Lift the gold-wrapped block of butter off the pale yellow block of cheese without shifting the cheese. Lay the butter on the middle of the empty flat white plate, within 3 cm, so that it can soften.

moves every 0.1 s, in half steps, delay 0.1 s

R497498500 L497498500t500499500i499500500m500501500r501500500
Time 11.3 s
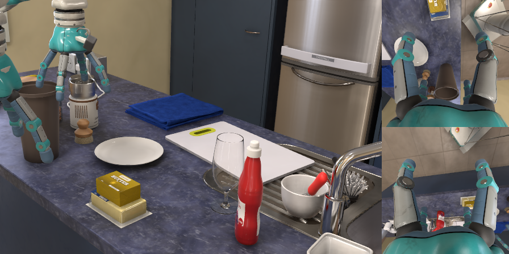C521 R439567392500600499511501599126t500427623i572500623m500572623r428500623e412525326 L442575494500600500488500401126t500573623i573500623m500427623r427500623e386534539

L504500495t500491500i491500500m500509500r509500500
L513506487500498500500t500490502i493500503m500507503r507500503
L528516476500496500500t500482504i473500505m500527505r527500505
L541526463500494500500t500498499i497500499m500503499r503500499
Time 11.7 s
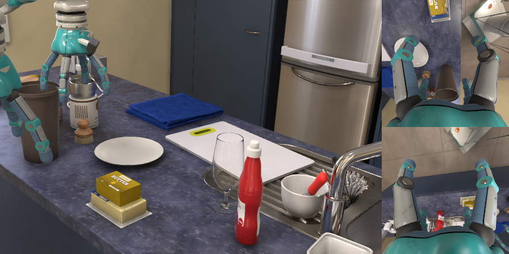C521 R439567392500600499511501599126t500427623i572500623m500572623r428500623e412525326 L444577492500600500489500401118t500564624i566500625m500434625r434500625e388535539

L553540455500494500500t500502498i502500497m500498497r498500497
L559550450501494498500t500506497i508500496m500492496r492500496
R500496500 L558560449501494498500t500500499i502500498m500498498r498500498
L554566451500494500500t500489501i483500501m500517501r517500501
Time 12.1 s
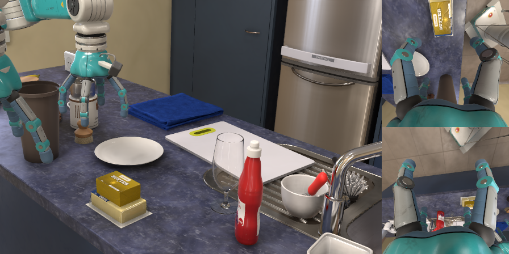C521 R439567392500600499511501599126t500427623i572500623m500572623r428500623e412525326 L456586482500600500493500400113t500563623i563500624m500437624r437500624e401541533

L548566457500494500500t500472500i460500497m500540497r540500497
R497498500 L538564467501492498500t500500499i502500499m500498499r498500499
L528552476t500509499
L516534484500496500500
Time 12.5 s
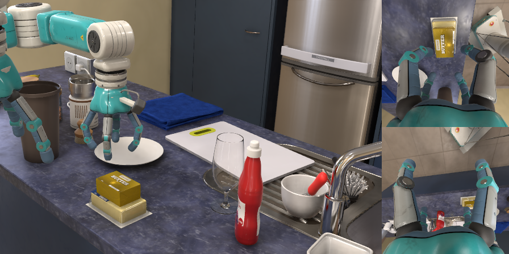C521 R439567392500600499511501599126t500427623i572500623m500572623r428500623e412525326 L465601474500600501499501400080t500549624i543500624m500457624r457500624e412550524

L508518491
hold
hold
hold
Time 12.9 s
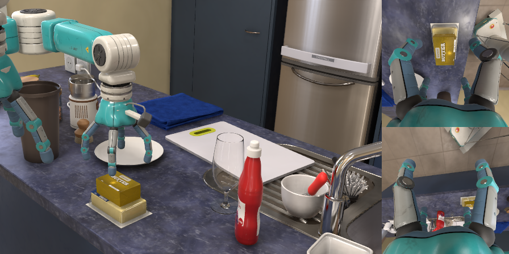C521 R439567392500600499511501599126t500427623i572500623m500572623r428500623e412525326 L467605472499600500500500400109t500561623i561500623m500439623r439500623e415553522

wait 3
L497494500
hold
hold
L497496500
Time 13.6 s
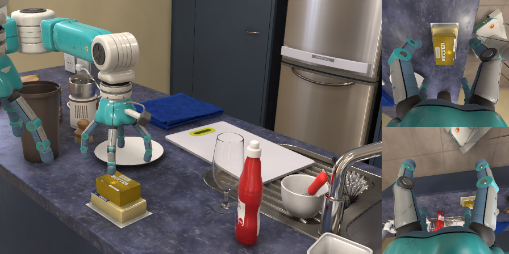C521 R439567392500600499511501599126t500427623i572500623m500572623r428500623e412525326 L467605472499600500500500400109t500561623i561500623m500439623r439500623e415552522

hold
L497500500
L499510502
L499522502
L500538500498498499500
L500550500
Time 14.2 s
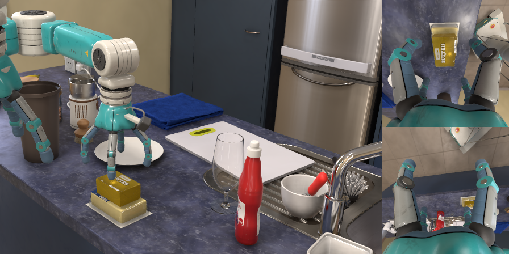C521 R439567392500600499511501599126t500427623i572500623m500572623r428500623e412525326 L467608472500600500500500400109t500561623i561500623m500439623r439500623e414554522

L497548500
L497540500
L497532500
L499524502
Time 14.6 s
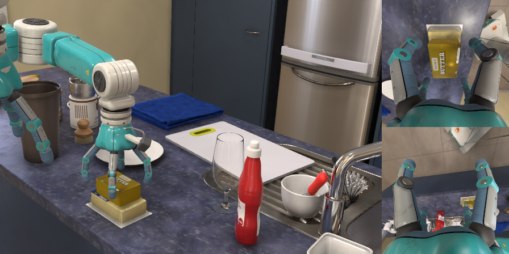C521 R439567392500600499511501599126t500427623i572500623m500572623r428500623e412525326 L467619472500600500501500400109t500561623i561500623m500439623r439500623e414558522

hold
L498500499
L498496499
hold
Lt500494499i494500500m500506500r506500500
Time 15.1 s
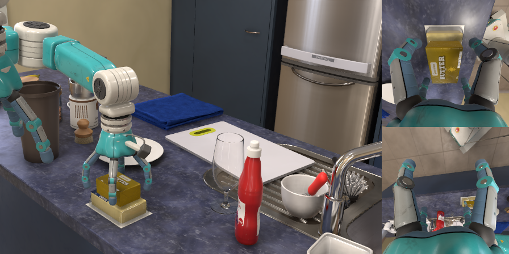C521 R439567392500600499511501599126t500427623i572500623m500572623r428500623e412525326 L467621472500600500501500400109t500561623i561500623m500439623r439500623e414560522

hold
Li494500500m500506500r506500500
Lt500498500i494500500m500506500r506500500
Li494500500m500506500r506500500
Lt500499500i494500500m500506500r506500500
Lt500497500i494500500m500506500r506500500
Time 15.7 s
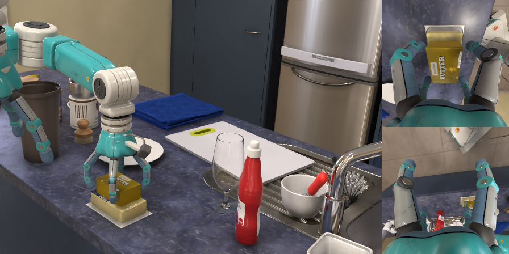C521 R439567392500600499511501599126t500427623i572500623m500572623r428500623e412525326 L467621472500600500501500400094t500555623i552500623m500448623r448500623e414560522

Lt500496500i494500500m500506500r506500500
Lt500495500i494500500m500506500r506500500
Lt500496500i494500500m500506500r506500500
Lt500496500i495500500m500500501r501500500
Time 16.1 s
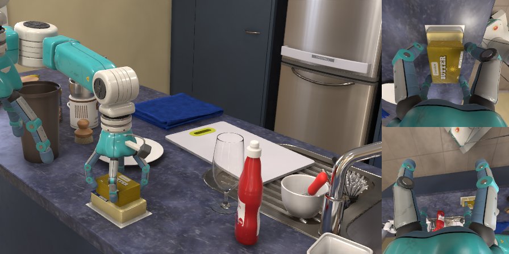C521 R439567392500600499511501599126t500427623i572500623m500572623r428500623e412525326 L467621472500600500501500400085t500551623i547500623m500453623r453500623e414560522

Lt500496500i499500500
Lt500500501m500501500
Lt500496500i493500500m500509499r508500500
Lt500492500i486500499m500516498r515500499
Lt500488499i482500498m500518498r519500498
hold
L497496500
L497492500
L499480502
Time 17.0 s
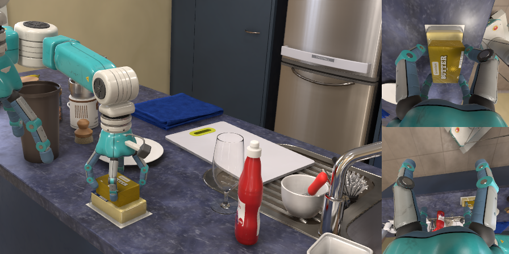C521 R439567392500600499511501599126t500427623i572500623m500572623r428500623e412525326 L467621472500600500501500400078t500547623i542500623m500456623r455500623e414560522

L500468500
L498456499
L498450499e499472502
L498454499
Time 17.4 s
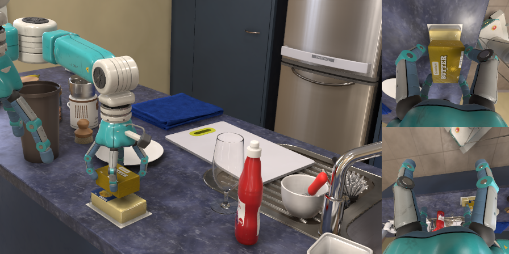C521 R439567392500600499511501599126t500427623i572500623m500572623r428500623e412525326 L467615472500600500501500400078t500547623i542500623m500456623r455500623e414558522

L497466500
L497482500
hold
hold
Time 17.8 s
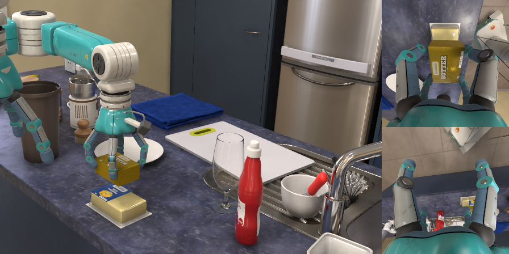C521 R439567392500600499511501599126t500427623i572500623m500572623r428500623e412524325 L467609472500600500501500400078t500547623i542500623m500456623r455500623e414554522

L499496514
L498496534
L496498559
L494498580
L494500599
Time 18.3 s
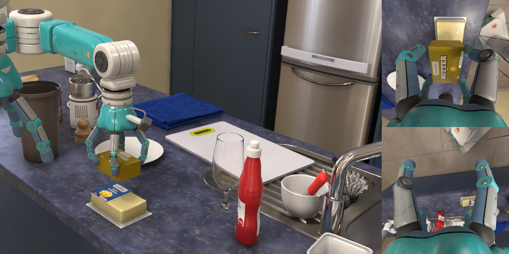C521 R439567392500600499511501599126t500427623i572500623m500572623r428500623e412524325 L467610479500600500501500400078t500547623i542500623m500456623r455500623e411553526

L495500607
L495500610
L493498609
L493498609
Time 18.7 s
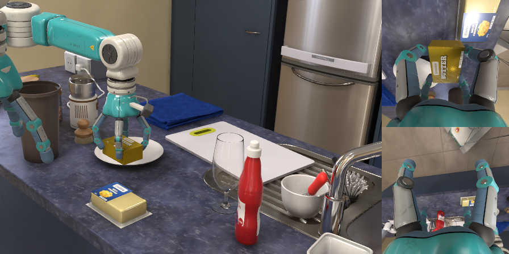C521 R439567392500600499511501599126t500427623i572500623m500572623r428500623e412524325 L466611502500600500501500400078t500547623i542500623m500456623r455500623e401551534

L493500609i485499497m499516497r517499497
L493508609i485499497m499516497r517499497
L494520604i485499497m499516497r517499497
L496542580i485499497m499516497r517499497
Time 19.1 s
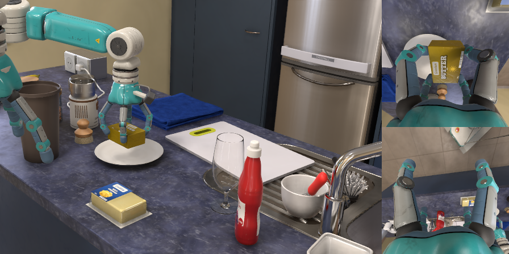C521 R439567392500600499511501599126t500427623i572500623m500572623r428500623e412524325 L465612525500600500501500400077t500547623i542500623m500456623r455500623e394549538

L498562550i485499497m499516497r517499497
L497560523502500501500i485499497m499516497r517499497
L496542507i485499497m498516497r517499497
L497528500i485499497m498516497r517499497
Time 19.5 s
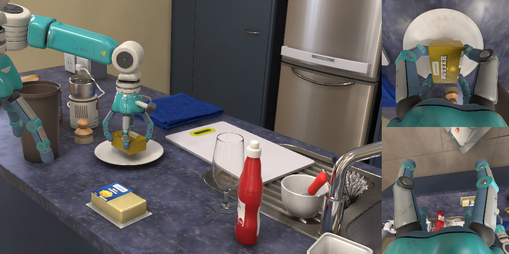C521 R439567392500600499511501599126t500427623i572500623m500572623r428500623e412524325 L465624538500600500501500400077t500547623i542500623m500456623r455500623e394554539

L498520499i485499497m498516497r517499497
L498508499i485499498m498516498r517499498
Li485499498m498515498r516499498
Li485499498m498516498r517499498
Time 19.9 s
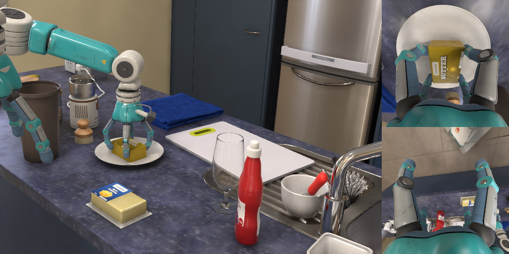C521 R439567392500600499511501599126t500427623i572500623m500572623r428500623e412524325 L465628538500600500501500400077t500547623i542500623m500456623r455500623e395557538

Li485499498m498516498r517499498
L497504500t500493500i489499499m499512499r513499499
Lt500498500i496500500m500504500r504500500
L497502500t500501500i501500500m500499500r499500500
L498500499t500502500i502500500m500498500r498500500
Lt500503500i503500500m500497500r497500500
L498498499t500504500i504500500m500496500r496500500
Lt500513500i516500500m500486500r487500500
L497496500t500520499i523500499m500478499r479500499
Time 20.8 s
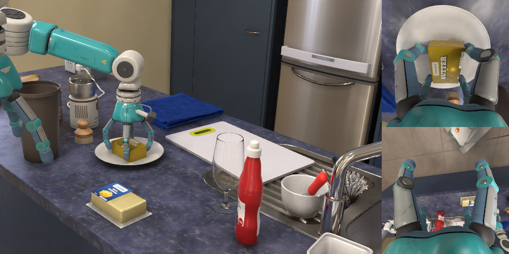C521 R439567392500600499511501599126t500427623i572500623m500572623r428500623e412524325 L465628538500600500501500400086t500551623i547500623m500452623r451500623e395557538

L497492500t500518500i524500499m500477499r477500499
L498482499i516500499m500485499r485500499
L498468499t500506500m500493500r493500500
L498448499t500502500
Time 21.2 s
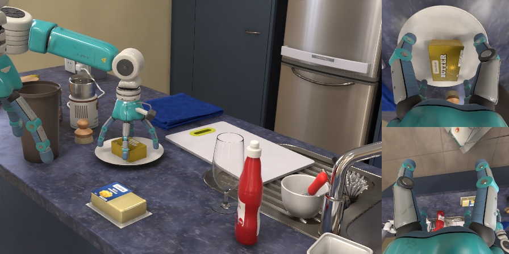C521 R439567392500600499511501599126t500427623i572500623m500572623r428500623e412524325 L465626538500600500501500400126t500571623i572500623m500428623r428500622e394556538

L499430502i500500501
L499422502
L499424502
L498442499
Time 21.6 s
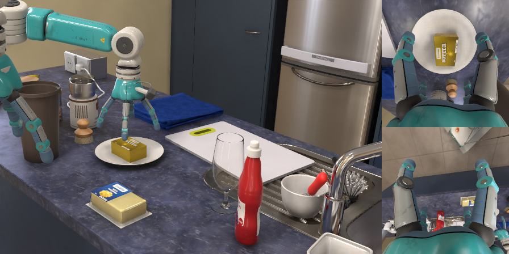C521 R439567392500600499511501599126t500427623i572500623m500572623r428500623e412524325 L465612538500600500501500400126t500573623i573500623m500427623r427500623e393550539

L498462499
L498480499
hold
hold
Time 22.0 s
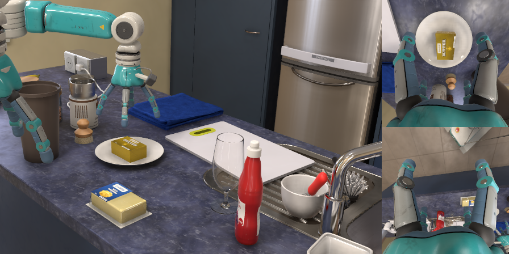C521 R439567392500600499511501599126t500427623i572500623m500572623r428500623e412524325 L465605538500600500501500400126t500573623i573500623m500427623r427500623e392547539

hold
hold
hold
hold
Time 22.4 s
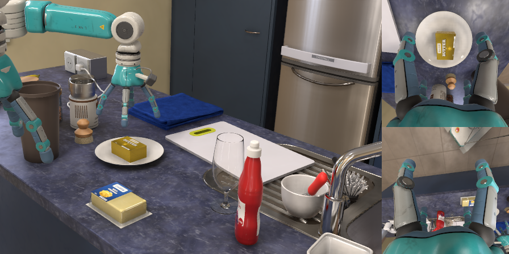C521 R439567392500600499511501599126t500427623i572500623m500572623r428500623e412524325 L465605538500600500501500400126t500573623i573500623m500427623r427500623e392547539

hold
hold
hold
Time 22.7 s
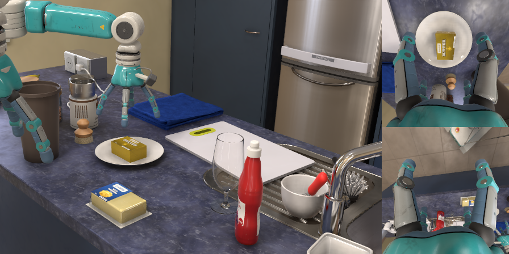C521 R439567392500600499511501599126t500427623i572500623m500572623r428500623e412524325 L465605538500600500501500400126t500573623i573500623m500427623r427500623e392547539

hold
hold
hold
hold
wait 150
done
